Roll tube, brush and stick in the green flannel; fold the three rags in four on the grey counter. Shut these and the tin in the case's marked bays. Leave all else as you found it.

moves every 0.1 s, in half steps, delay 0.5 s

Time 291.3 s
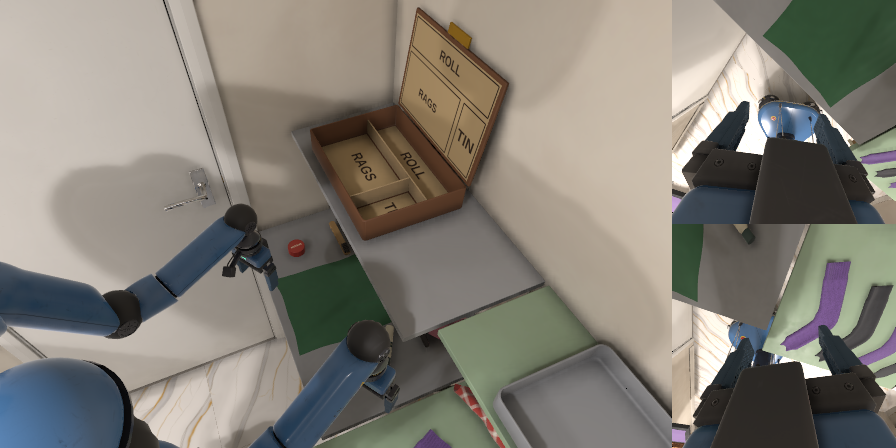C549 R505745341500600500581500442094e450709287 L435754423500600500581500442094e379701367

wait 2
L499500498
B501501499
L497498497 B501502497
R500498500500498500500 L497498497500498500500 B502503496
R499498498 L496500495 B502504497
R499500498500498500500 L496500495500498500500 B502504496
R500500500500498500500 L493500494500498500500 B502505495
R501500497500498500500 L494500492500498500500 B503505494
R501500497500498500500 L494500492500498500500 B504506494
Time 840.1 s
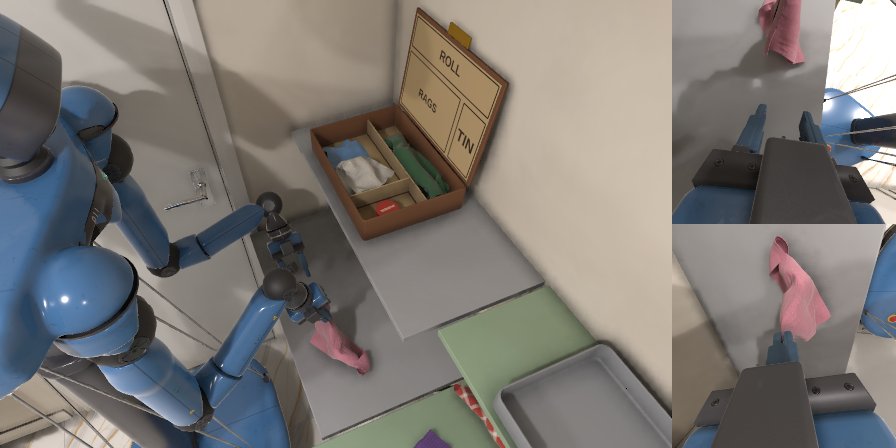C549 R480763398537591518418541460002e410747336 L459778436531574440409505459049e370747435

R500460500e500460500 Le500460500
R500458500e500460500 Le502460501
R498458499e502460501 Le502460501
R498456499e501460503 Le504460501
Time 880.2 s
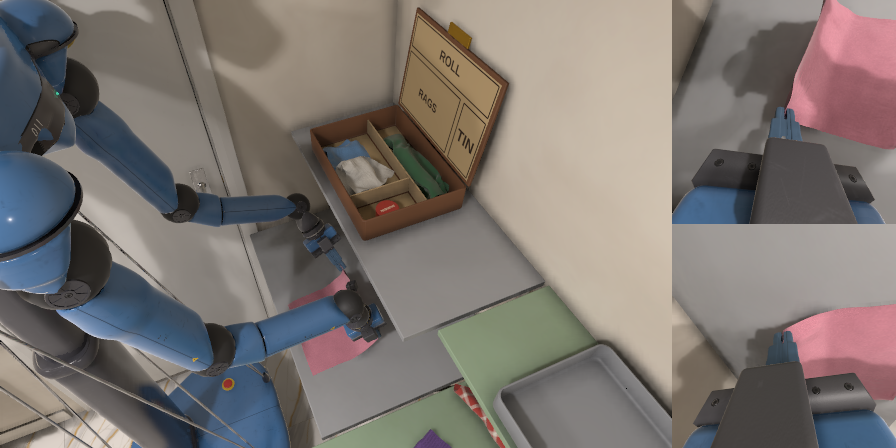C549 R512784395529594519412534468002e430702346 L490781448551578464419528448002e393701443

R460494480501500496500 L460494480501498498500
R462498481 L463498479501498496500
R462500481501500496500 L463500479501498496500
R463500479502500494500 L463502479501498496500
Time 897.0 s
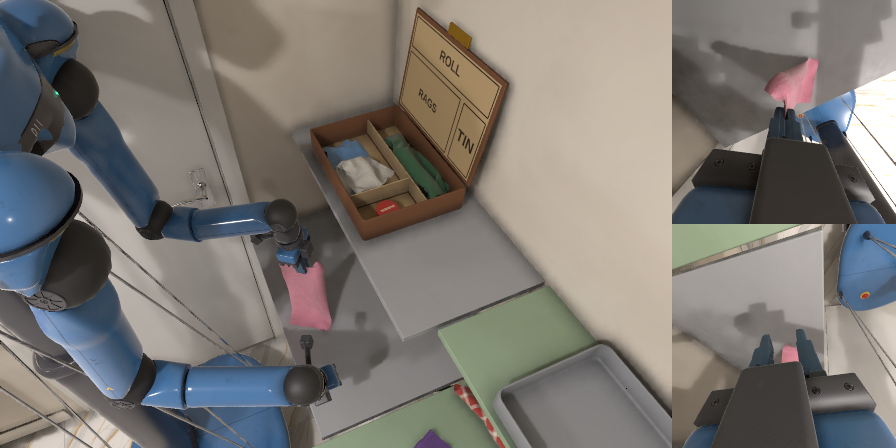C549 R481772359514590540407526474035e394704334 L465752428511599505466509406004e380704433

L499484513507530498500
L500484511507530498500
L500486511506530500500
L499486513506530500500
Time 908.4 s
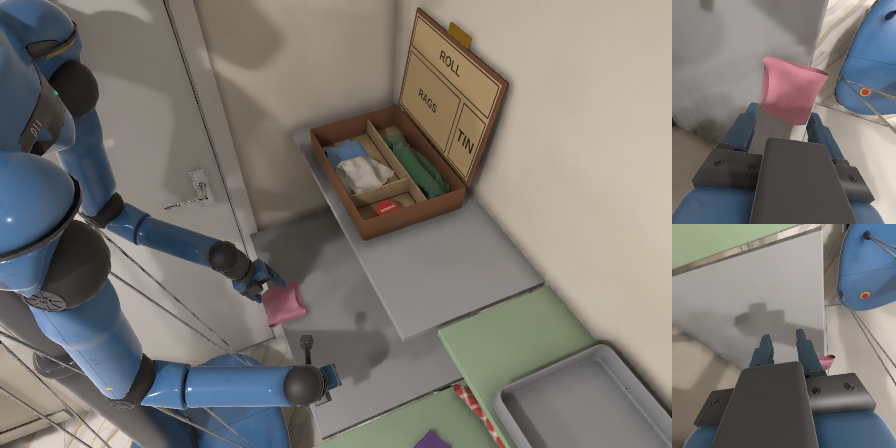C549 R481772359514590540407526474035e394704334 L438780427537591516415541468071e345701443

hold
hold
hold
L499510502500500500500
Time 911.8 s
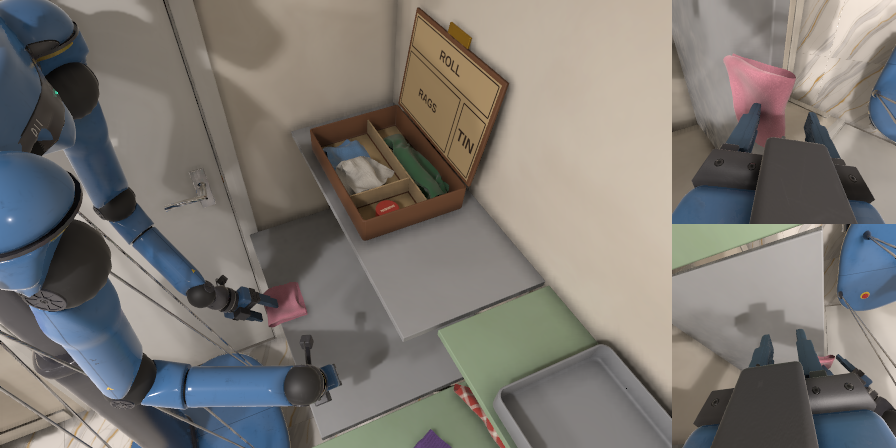C549 R481772359514590540407526474035e394704334 L434803426564575520429567478064e351702447

L505490504501498498490
L504486501
L502486501500498500497
L503490499500498500491
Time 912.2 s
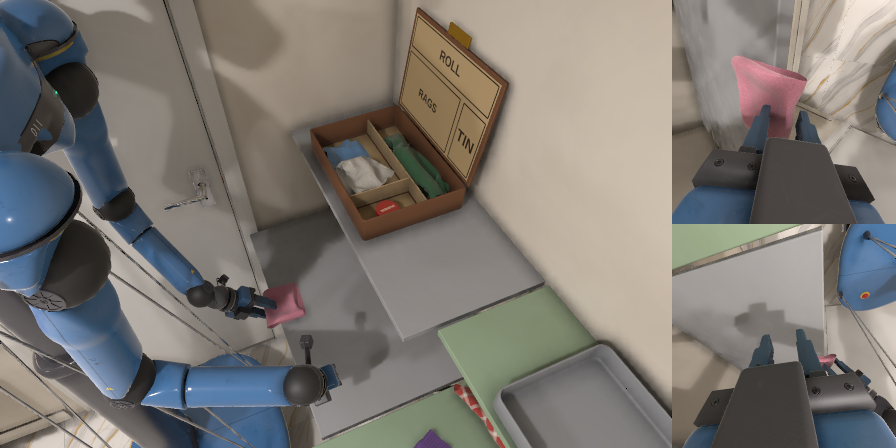C549 R481772359514590540407526474035e394704334 L435802427567572519431569480039e350702447

hold
L500500500500500500510
hold
hold
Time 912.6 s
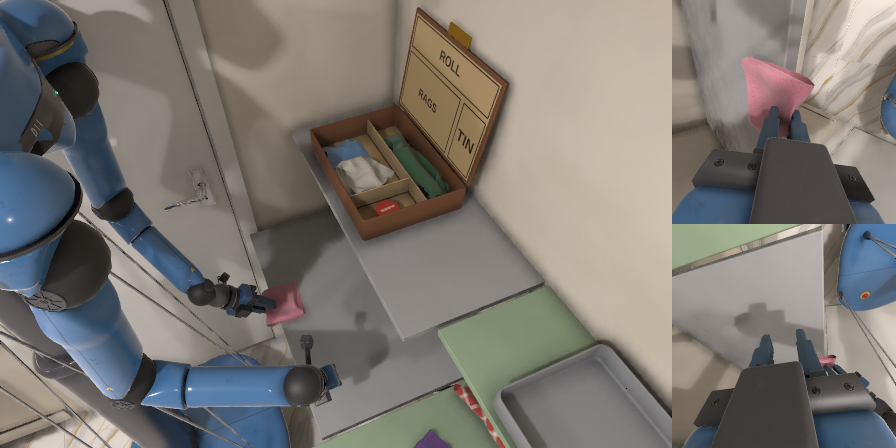C549 R481772359514590540407526474035e394704334 L437800427568571520432571480018e349702447

hold
hold
hold
L500498500500500500483
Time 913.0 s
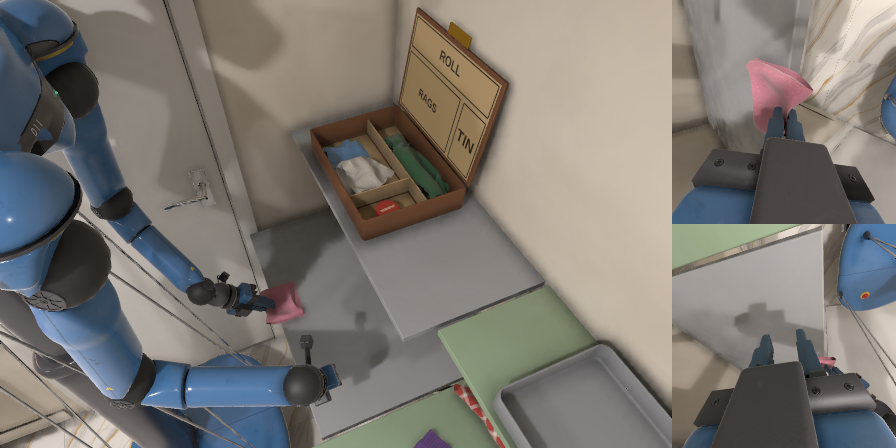C549 R481772359514590540407526474035e394704334 L437798427568571520432571479007e349702448

hold
hold
hold
hold
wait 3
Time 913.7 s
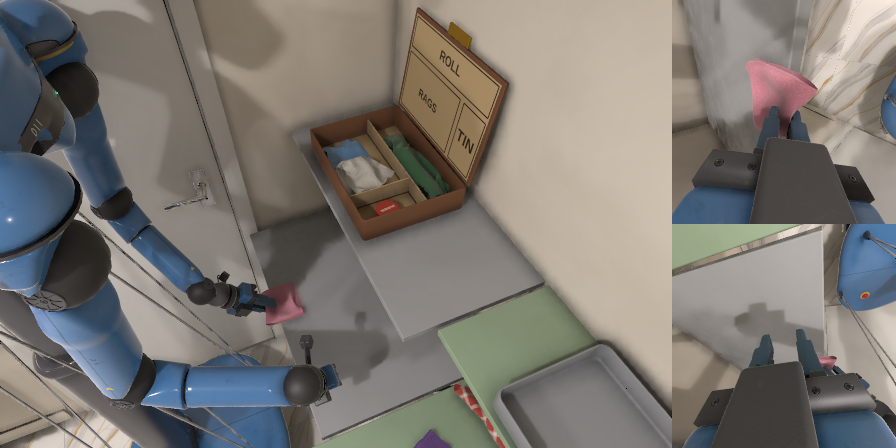C549 R481772359514590540407526474035e394704334 L437798427568571520432571479017e349702448

L506484502499498504500
L515466506496496509500
L524450509497494514500
L530438512496494516500
L533434509494496515500
L537434510494498515500
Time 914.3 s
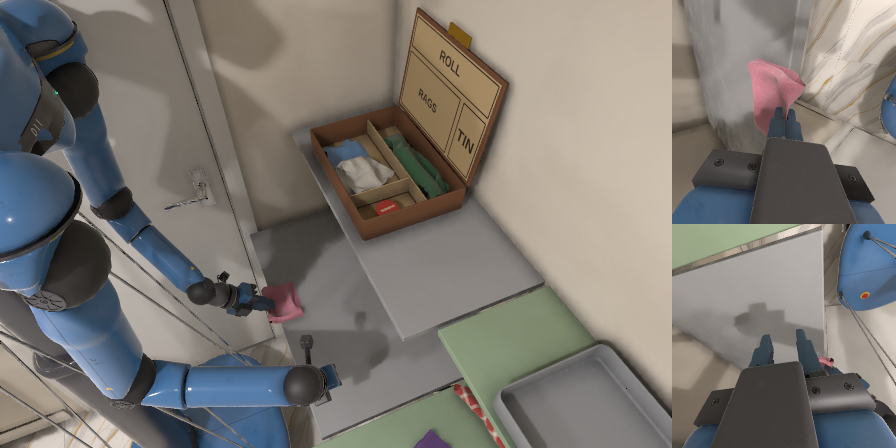C549 R481772359514590540407526474035e394704334 L437798427568571520432571479004e349702448

L539434509496498516500
L538434508496496516500
L535432505496496516500
L531432503495498513500
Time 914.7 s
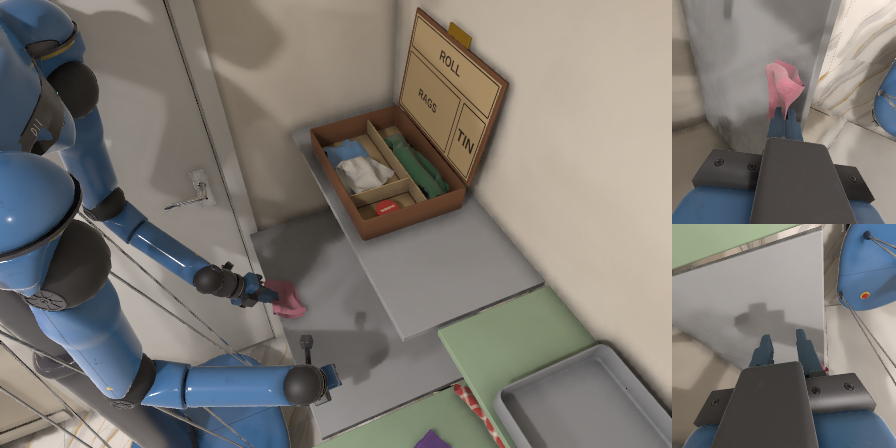C549 R481772359514590540407526474035e394704334 L442788429560577521427563474004e344701446

L529430503
L525426501500502500500
L523424501501502496500
L523424501502502494500
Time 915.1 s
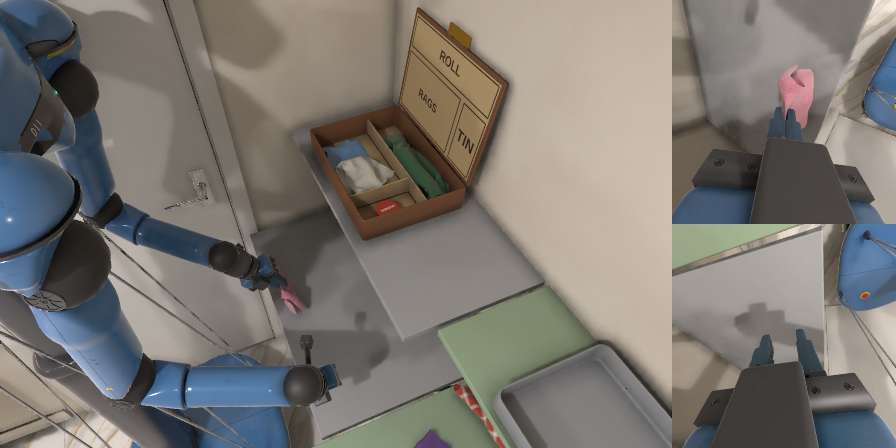C549 R481772359514590540407526474035e394704334 L450773431550585519421553470004e346702441

L522424498502502494500
L523422496502502494500
L521422495501502496500
L519422495501502496500
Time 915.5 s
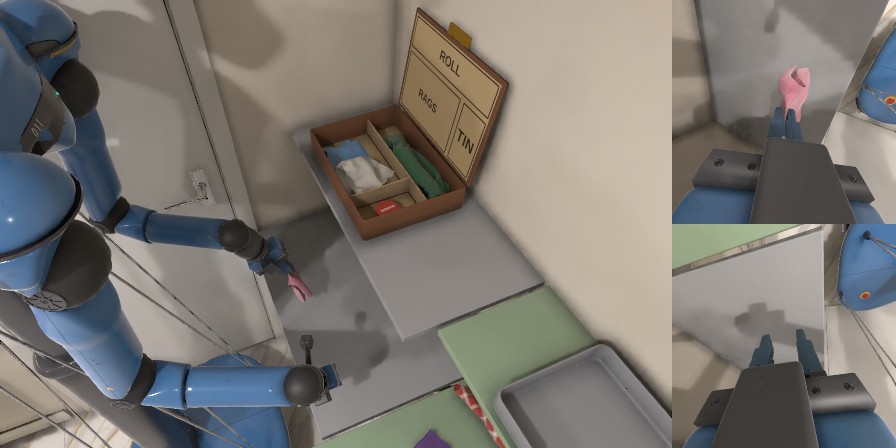C549 R481772359514590540407526474035e394704334 L456758432545588517418548469004e351703438

L519422495502502494500
L519422495502504494500
L518422492503504493500
L517422489504504491500
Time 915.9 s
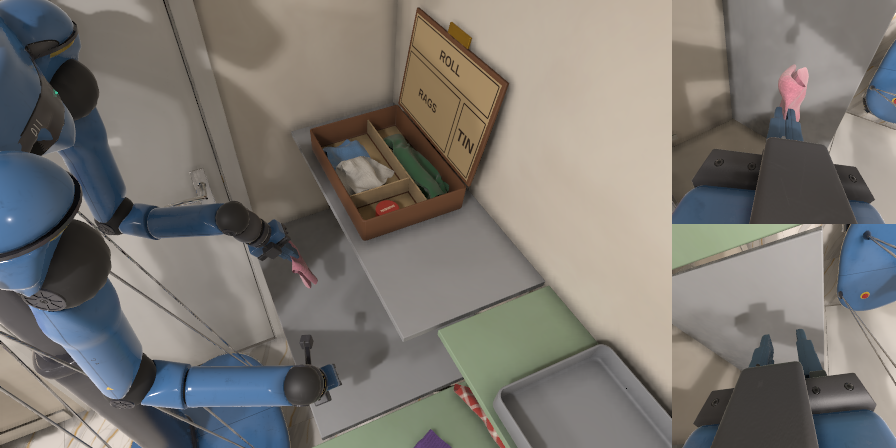C549 R481772359514590540407526474035e394704334 L461740431549585517420552471004e355704437

L518420486504506489500
L519418484503508486500
L517418483503508486500
L517420483503506486500
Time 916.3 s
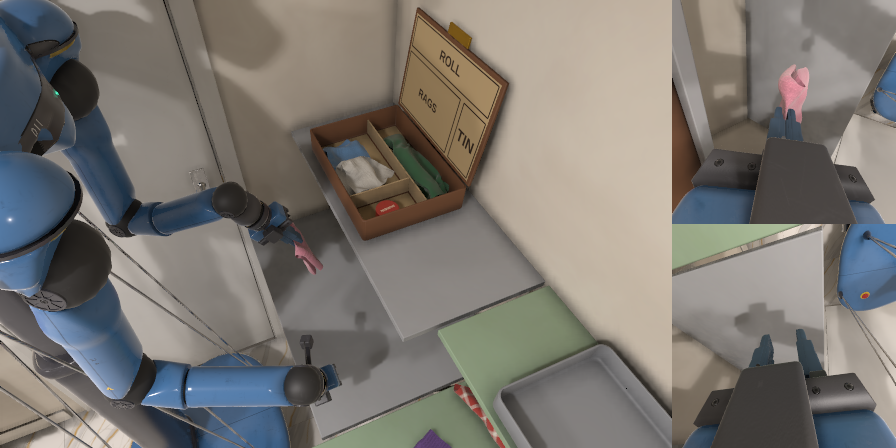C549 R481772359514590540407526474035e394704334 L465723430553583517421556474004e362705436

L518420486503506486500
L517420489503508486500
L517422496503506486500
L519424501505504487500
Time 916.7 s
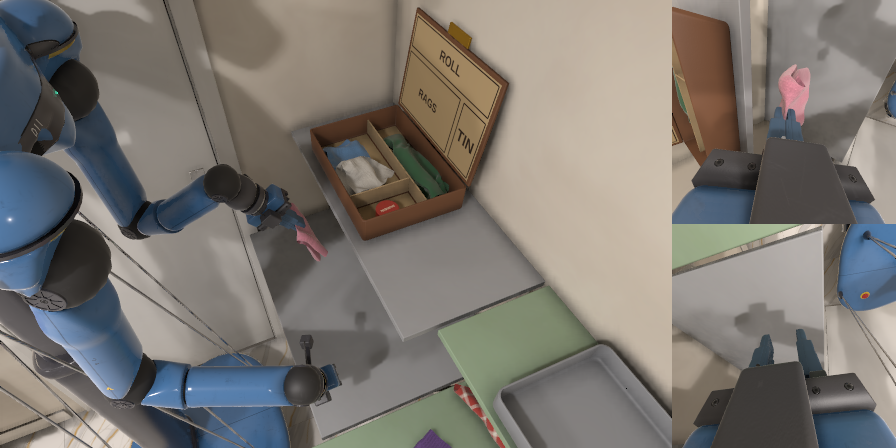C549 R481772359514590540407526474035e394704334 L469705427561578517425563479004e370705434

L524420511504502489500
L530418522502500490500
L535424531502498490500
L537434536502498490500
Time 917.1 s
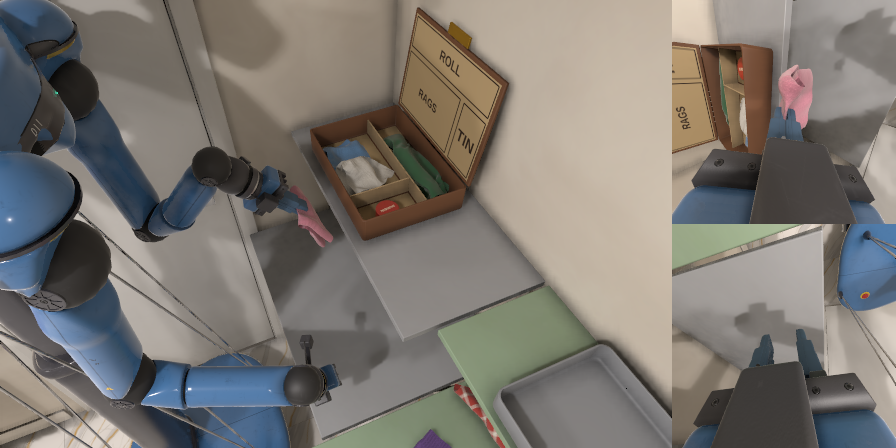C549 R481772359514590540407526474035e394704334 L473687424569571515431571484004e380704431

L537456542501496492500
L535474548501494496500
L533486560500494500500
L531492568499492502500
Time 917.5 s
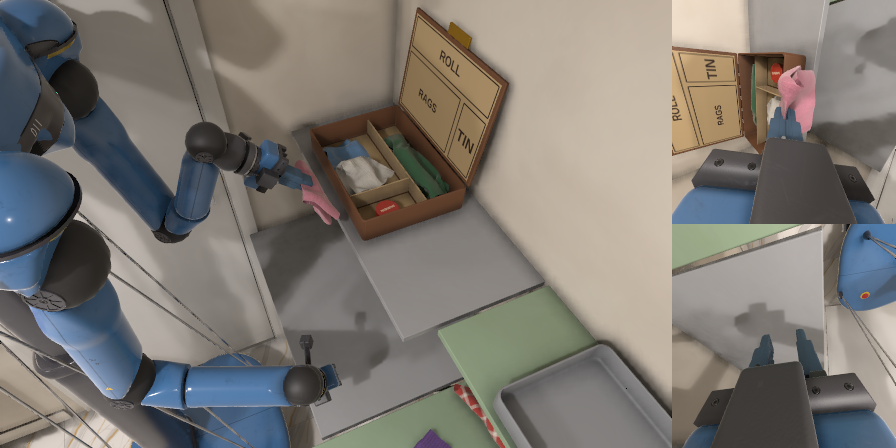C549 R481772359514590540407526474035e394704334 L478670426575564515437577487004e394701428

L530496576499492504500
L530496583499492504500
L526498583500492504500
L520500581500492506500
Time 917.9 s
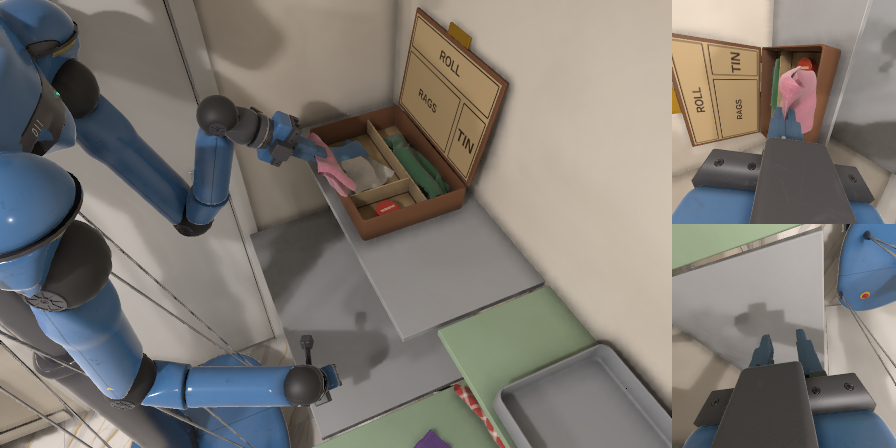C549 R481772359514590540407526474035e394704334 L486660435578560518442580486004e407697429

L515506579497492507500
L510512575497494507500
L506516567497494507500
L504518557497494507500
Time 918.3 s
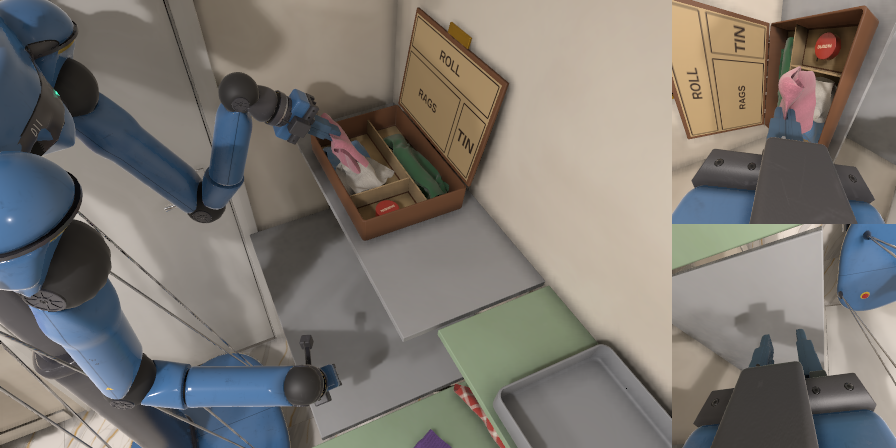C549 R481772359514590540407526474035e394704334 L493658452575562522440578482004e413693437

L502514544498496506500
L501510530499498504500
L501506515
L499502504
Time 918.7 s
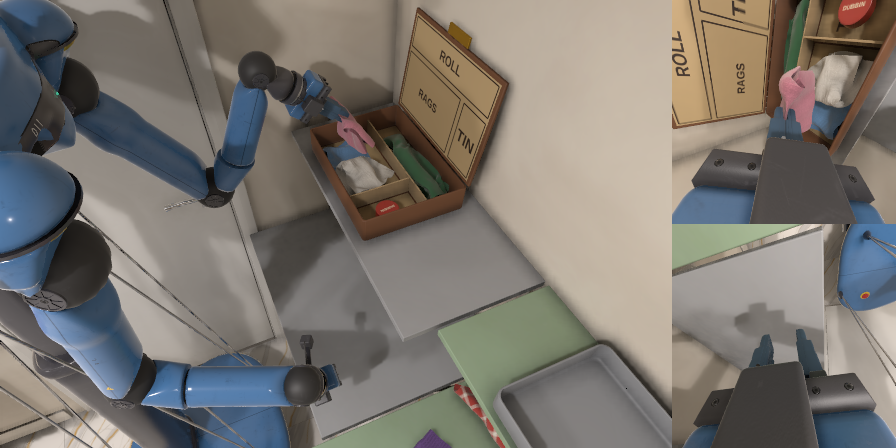C549 R481772359514590540407526474035e394704334 L497660470570567525437574478004e417690446

hold
hold
hold
hold
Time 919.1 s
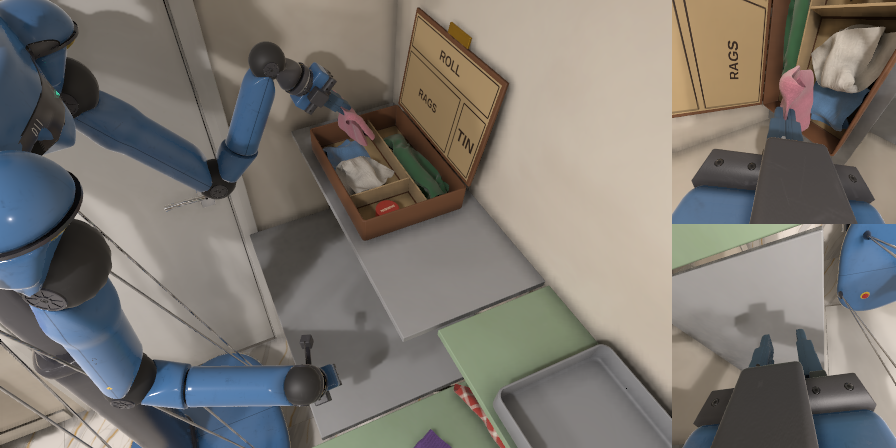C549 R481772359514590540407526474035e394704334 L498663480566570525434571474004e418689451

hold
hold
hold
L502506505499502504500
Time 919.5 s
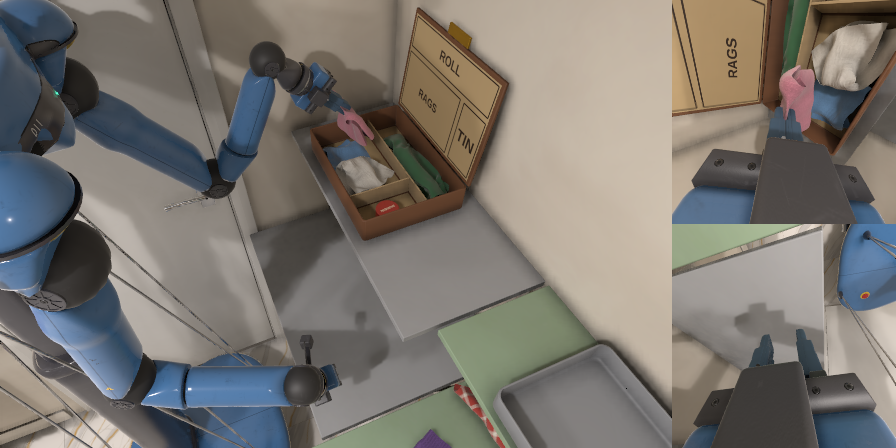C549 R481772359514590540407526474035e394704334 L498664480566570525434571474004e417689451

L506512511498506506500
L513520516499508508500
L517526517498510512500
L517528517496512511500
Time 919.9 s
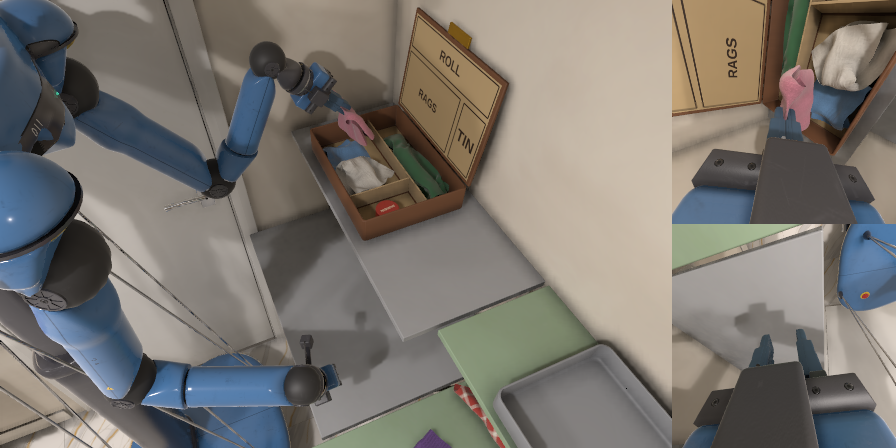C549 R481772359514590540407526474035e394704334 L498664480566570525434571474004e417689451

L517528517496512511500
L518528515497510514500
L518528514497506514500
L519528512498506512500
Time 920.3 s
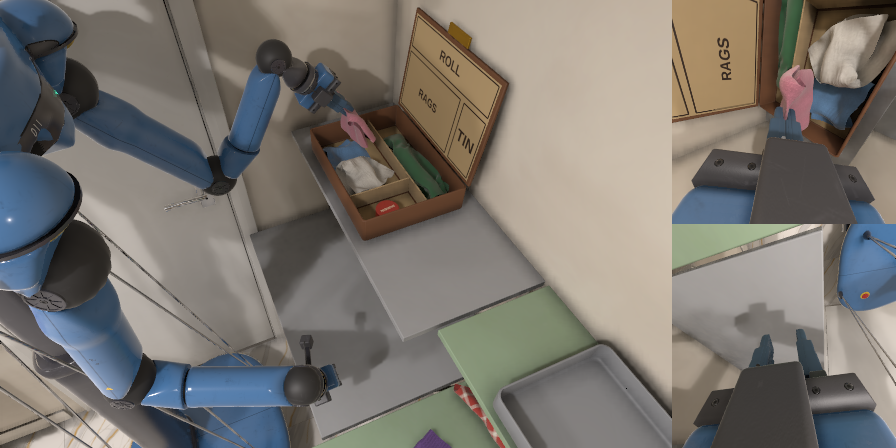C549 R481772359514590540407526474035e394704334 L500667483563574522429567477004e418688453

L519526512498506510500
L519522512499502508500
L520520510498500506500
L515514506499500504500
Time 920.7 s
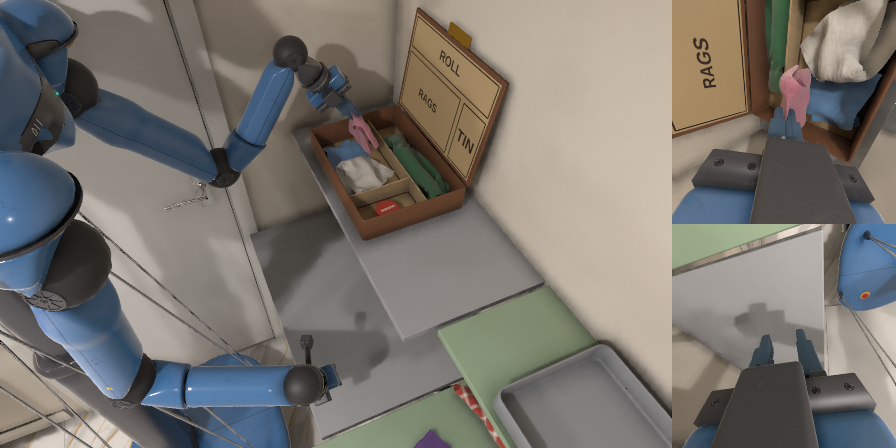C549 R481772359514590540407526474035e394704334 L504673487557581514422559481004e420686457

L509508504
hold
L500500500
hold
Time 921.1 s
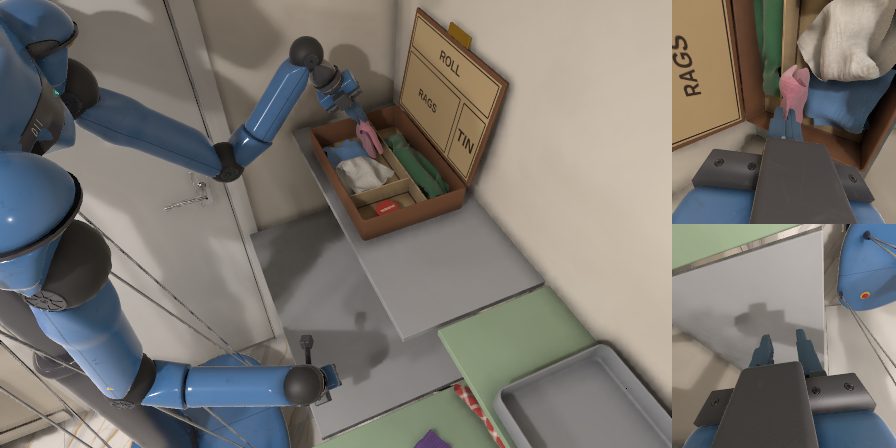C549 R481772359514590540407526474035e394704334 L508679489551585511417553482004e423683458

hold
L498510499499498504500
L494520498499496508500
L489526496498494510500
L484528492496492509500
